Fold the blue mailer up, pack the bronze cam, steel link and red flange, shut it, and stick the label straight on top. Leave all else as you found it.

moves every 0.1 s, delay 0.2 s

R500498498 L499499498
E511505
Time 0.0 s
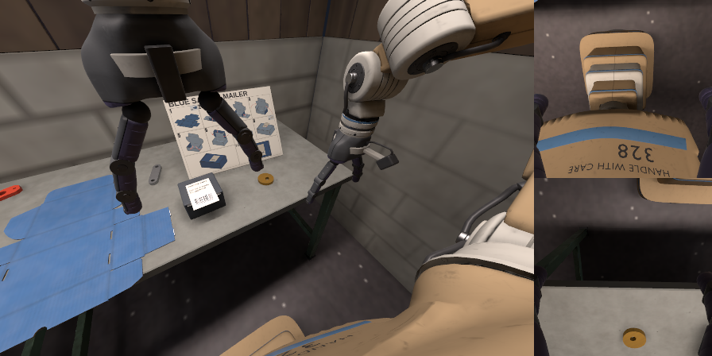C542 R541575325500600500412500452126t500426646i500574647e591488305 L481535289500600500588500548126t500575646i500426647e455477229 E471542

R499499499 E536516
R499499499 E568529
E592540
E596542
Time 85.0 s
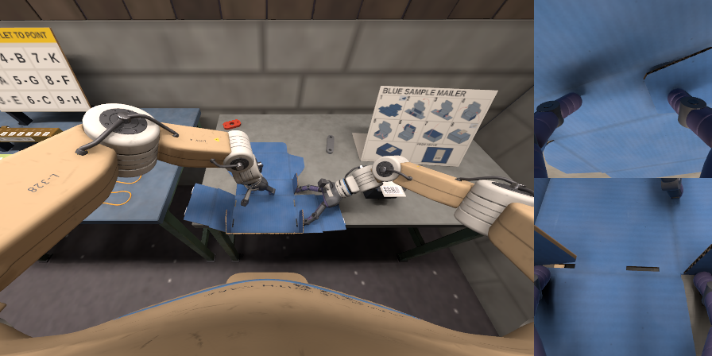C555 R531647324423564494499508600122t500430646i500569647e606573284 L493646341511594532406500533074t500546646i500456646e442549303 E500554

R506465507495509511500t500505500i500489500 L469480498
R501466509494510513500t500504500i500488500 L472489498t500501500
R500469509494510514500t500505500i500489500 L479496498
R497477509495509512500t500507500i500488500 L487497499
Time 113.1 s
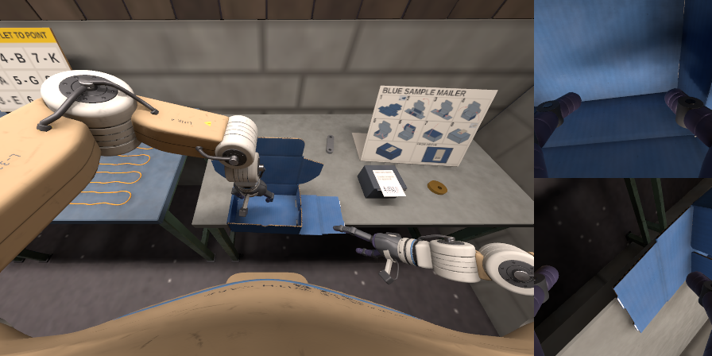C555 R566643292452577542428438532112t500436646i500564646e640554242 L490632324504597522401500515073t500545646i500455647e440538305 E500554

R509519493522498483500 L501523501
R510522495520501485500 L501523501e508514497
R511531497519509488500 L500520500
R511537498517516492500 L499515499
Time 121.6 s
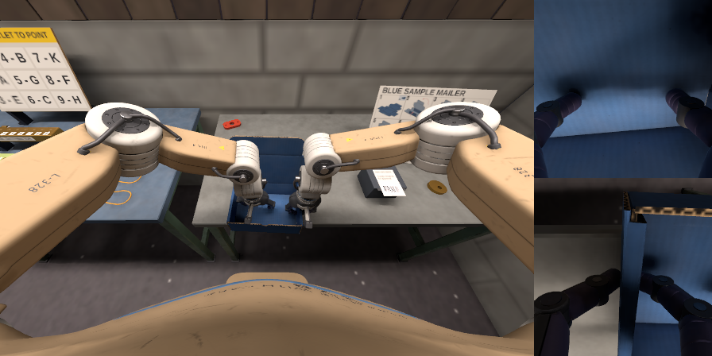C555 R529643316501599511400500504004t500492645i500513644e574549306 L491647325504597523401501515073t500545646i500456647e444549304 E500554

Rt500499500i500501500
Rt500497500i500503500
Rt500496499i500505500 Lt500499501i500494501
Rt500492500i500506501
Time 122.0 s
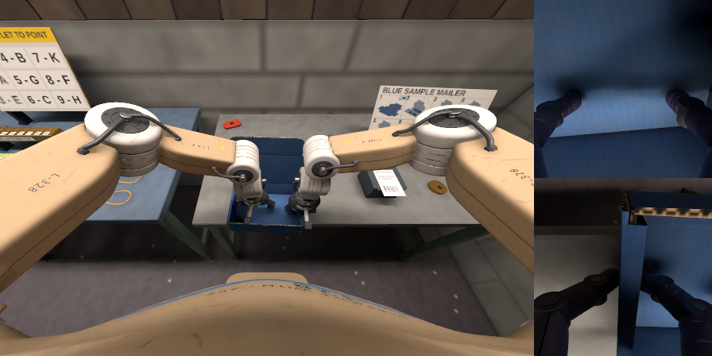C555 R528645317501599511400500504007t500490646i500513645e574550305 L492647325505597523401501515073t500545646i500456647e444549304 E500554

Rt500491500i500503501 L499509498t500499501
Ri500502501
Rt500498500i500501501
hold
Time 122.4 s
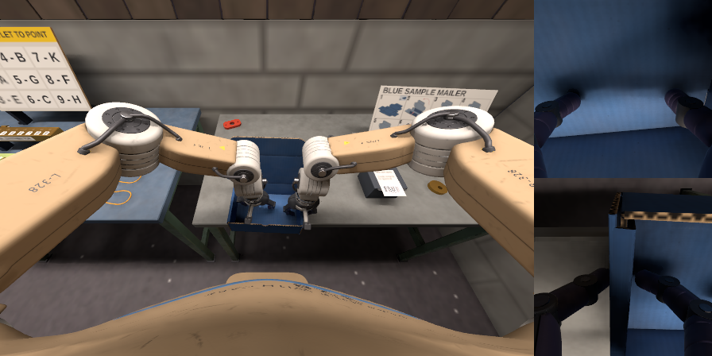C555 R528646316500599510400500504021t500481646i500519645e574550305 L492647325504597523401501515073t500545646i500455647e445549304 E500554

R501498499 Li500495501
R500489499
R500478500
R501464500e502470504
R501455500e501456504
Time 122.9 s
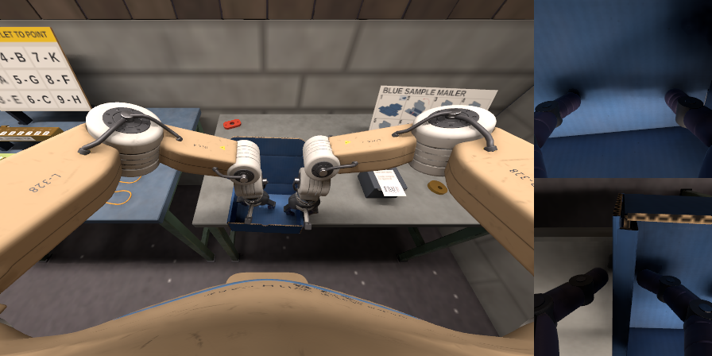C555 R528644316500599510400500504024t500479646i500520646e574549305 L492647325504597523401501515073t500545646i500455646e445549304 E500554

R504464500e501461502
R506479501 Li500496501
R506489501
R504495500 Li500496502
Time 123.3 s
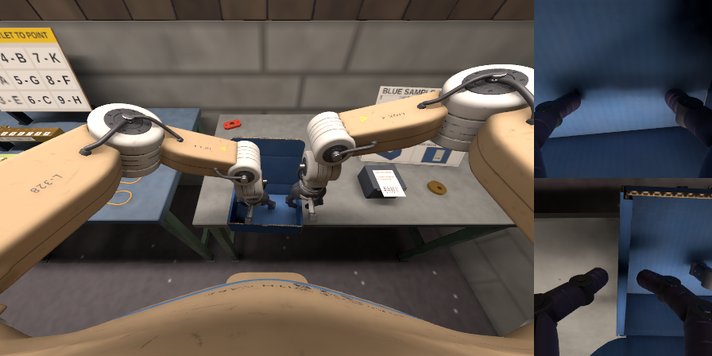C555 R529629316500599511400500504024t500479646i500520646e575535307 L492648325504597523401500515073t500545646i500455646e445549304 E500554

R503498500
R503499500
R504500500
R504502500
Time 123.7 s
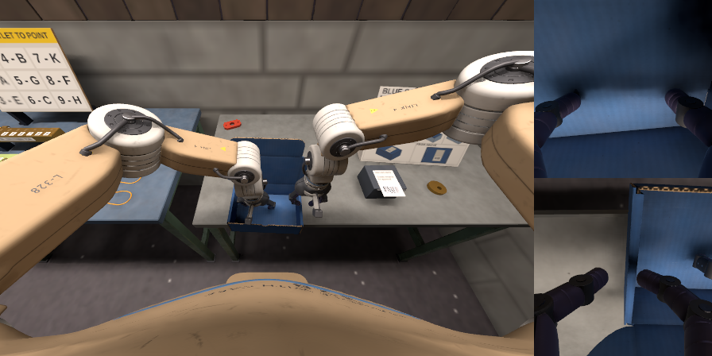C555 R531626317500599510400500504024t500479646i500520646e577533306 L492648325504597523401501515073t500545646i500455646e445549304 E500554

R503503500 Lt500499500
R502503500
R501505500 Li500496501
R500507499 Lt500499500
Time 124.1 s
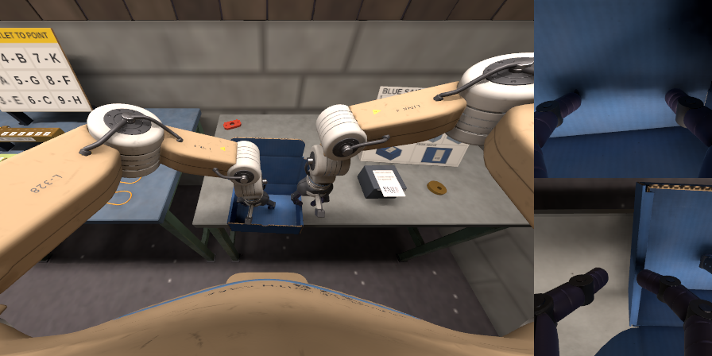C555 R533627317500599510400500504024t500479646i500520646e579533306 L492648325504597523401501515073t500545646i500455647e445549304 E500554

R500509499
R501511499
Ri500503503
Ri500505505
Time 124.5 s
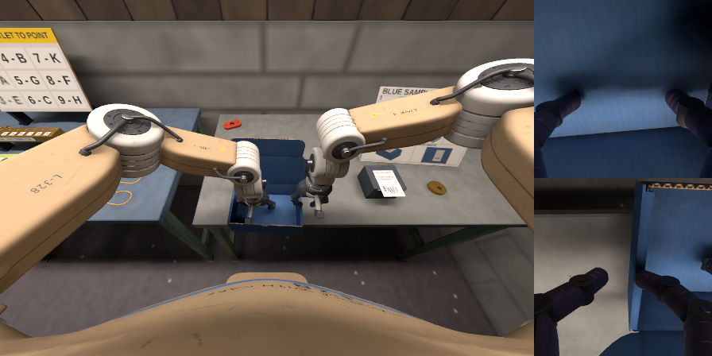C555 R532629318499599511400499504022t500479646i500517644e579535306 L492648325504597523401501515073t500545646i500455646e445549304 E500554

R503502499i500506505
R502496498i500507506 Lt500500501i500497502
R496490498i500507505
R489486498i500506504 Li500497502
